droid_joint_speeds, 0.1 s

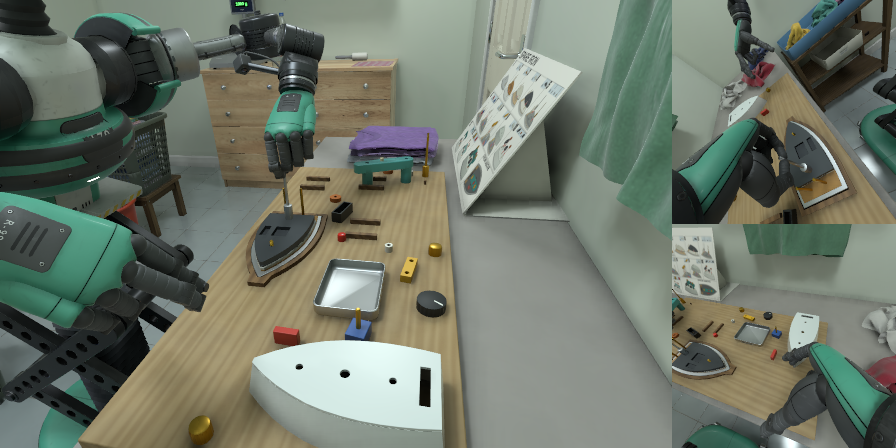R joints 144 105 -119 125 -76 67 -144, 418 -288 154, -17 57 -80, 98 2 -20, 96, tips 15 -9 124, 23 102 126, 7 103 125, -10 40 66, -21 39 60. L joints 113 49 -96 112 115 -57 -31, 448 43 124, 0 0 -100, -4 100 0, 0, tips 18 -38 106, 19 -53 108, 6 -45 63, -10 -42 57, -22 -42 51. Torso joints 174. Base. Camera 669 -532 364, -21 85 -48, 98 21 -4

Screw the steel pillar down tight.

[0.00, 0.00, 0.00, 0.00, 0.00, 0.00, 0.00, 0.00, 0.000, 0.000, 0.000, 0.000, 0.000, 0.000, 0.000, 0.000, 0.000, 0.000, 0.000, 0.000, 0.000, 0.000, 0.000, -0.36, -0.71, 0.38, -0.95, 0.58, -1.39, -2.13, 1.00, 0.000, 0.000, 0.000, 0.000, 0.000, 0.000, 0.000, 0.000, 0.000, 0.000, 0.000, 0.000, 0.000, 0.000, 0.000, 0.000, 0.000, 0.000, 0.00]
